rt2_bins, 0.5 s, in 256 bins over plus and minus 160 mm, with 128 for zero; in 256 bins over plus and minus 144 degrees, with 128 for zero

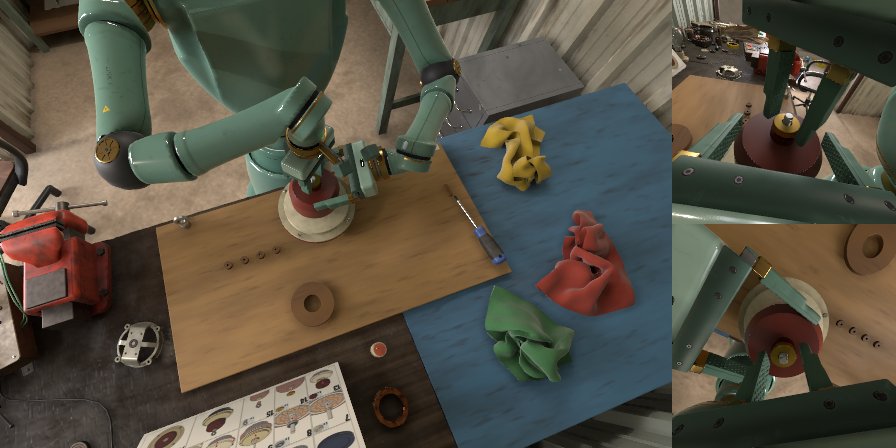R 424 -6 192, 1 1 -100, 66 -76 0, 38. L 426 2 174, -17 -94 -30, -98 18 0, 99. Base. Camera 770 -78 801, -36 13 -93, 34 94 0

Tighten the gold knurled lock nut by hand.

0 127 128 127 128 128 95 198 128 128 128 128 128 128 31 128 128 128
